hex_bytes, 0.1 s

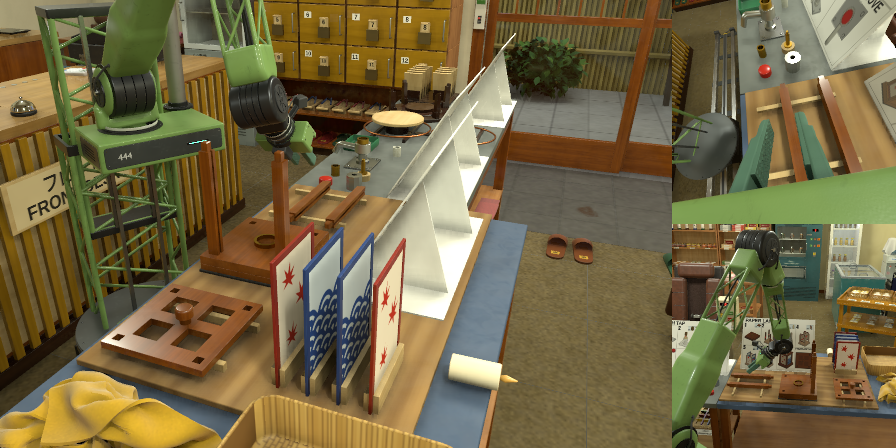R -66 436 1234, 32 70 64, 93 -9 -37, 29. Base. Camera 566, 0 43 90, 100 -1 0

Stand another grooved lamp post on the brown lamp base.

7A781288483081D831B88800800800
